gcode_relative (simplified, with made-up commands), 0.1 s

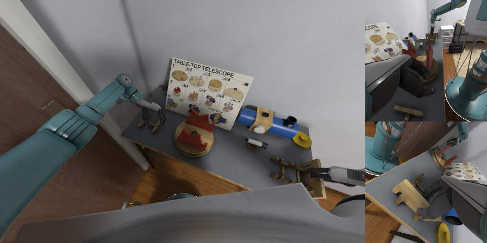R 165 -585 79, 14 -9 -99, 50 87 -1, 30, tips 15 24 124, 23 69 125, 7 70 125. L 460 77 142, -58 0 -82, 0 100 0, 30, tips 15 -24 124, 24 -69 125, 6 -69 125. Base. Camera 130 -9 654, 55 -7 -83, -13 -99 0

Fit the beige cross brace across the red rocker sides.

T1 G91 G1 X0.0 Y0.0 Z0.0 A0.0 B0.0 C0.0 S31.0
T2 G91 G1 X0.0 Y0.0 Z0.0 A0.0 B0.0 C0.0 S30.5
